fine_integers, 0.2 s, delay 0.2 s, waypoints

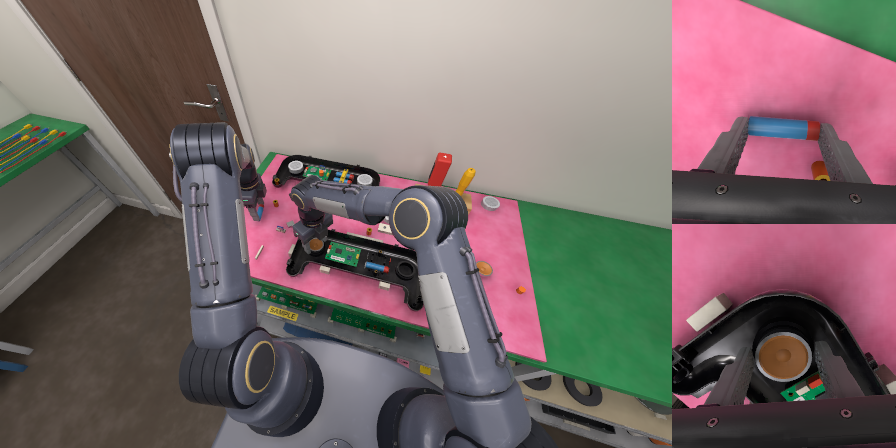R 442 208 47, 0 -1 -100, 87 -50 0, 56. L 522 449 38, 0 0 -100, 97 25 0, 64. Base. Camera 45 24 715, 58 17 -80, 29 -96 0
44212,20799,4657,27142,15748,-63,5599,52184,44897,3840,19219,24848,-81,6371,0,0,0

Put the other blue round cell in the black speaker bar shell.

44494,18568,6609,27153,15766,-45,6100,51909,43051,5652,20605,23733,-31,5306,-28,3,3
